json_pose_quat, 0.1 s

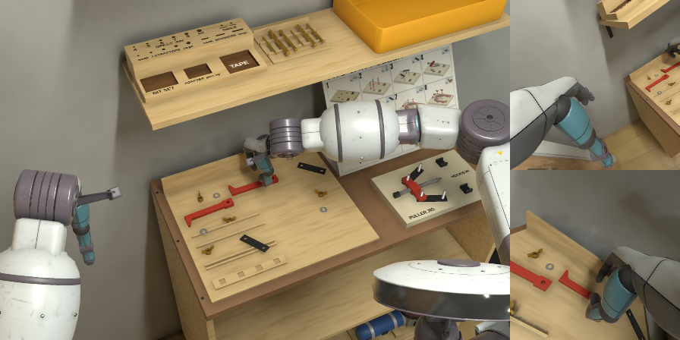R 864 22 50, -1 0 -100, 100 3 -1, 14, tips 24 34 133, 26 82 135, 8 55 93. L 643 495 317, 0 0 -100, -100 0 0, 119, tips 22 14 152, 30 -130 154, 6 -130 154. Base. Camera -136 444 1195, 64 -26 -72, -40 -92 -2
{"right": {"position": [0.864, 0.022, 0.050], "rotation": [0.003, -0.697, -0.717, 0.003], "gripper": 0.014, "thumb": [0.024, 0.034, 0.133], "index": [0.026, 0.082, 0.135], "middle": [0.008, 0.055, 0.093]}, "left": {"position": [0.643, 0.495, 0.317], "rotation": [0.001, 0.708, -0.707, -0.001], "gripper": 0.119, "thumb": [0.022, 0.014, 0.152], "index": [0.030, -0.130, 0.154], "middle": [0.006, -0.130, 0.154]}, "base": [0.000, 0.000, 0.000]}

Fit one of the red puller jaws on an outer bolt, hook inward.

{"right": {"thumb": [0.024, 0.033, 0.133], "index": [0.026, 0.080, 0.135]}, "left": {"position": [0.644, 0.495, 0.317]}}
